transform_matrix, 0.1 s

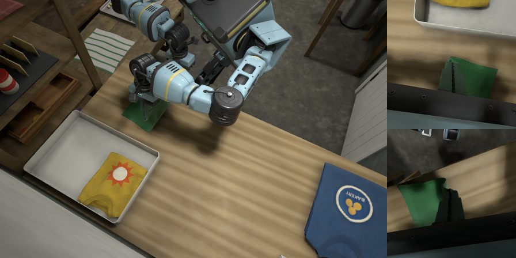R 320 92 122, -6 11 -99, -41 91 12, 4. L 549 188 132, 22 25 -94, 44 -89 -13, 2. Base. Camera 700 698 991, -28 -37 -89, -84 54 4
right matrix: -0.912 -0.407 -0.056 0.320 -0.411 0.905 0.109 0.092 0.007 0.122 -0.992 0.122; gripper: 0.004
left matrix: 0.872 0.437 0.221 0.549 0.383 -0.890 0.248 0.188 0.305 -0.132 -0.943 0.132; gripper: 0.002
base: 0.000 0.000 0.000

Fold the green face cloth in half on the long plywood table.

right matrix: -0.911 -0.403 -0.089 0.328 -0.413 0.898 0.151 0.072 0.019 0.174 -0.985 0.125; gripper: 0.000
left matrix: 0.871 0.446 0.208 0.558 0.379 -0.878 0.294 0.168 0.313 -0.177 -0.933 0.133; gripper: 0.000
